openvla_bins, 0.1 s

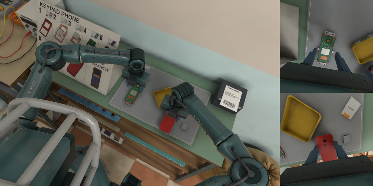R 137 99 850, -5 48 87, 89 43 -19, 49. L -22 -27 905, -6 49 87, 89 42 -18, 58. Base. Camera 826, 6 -49 -87

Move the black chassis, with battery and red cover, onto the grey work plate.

128 131 133 128 128 128 93 129 129 135 128 128 128 135 128 128 128
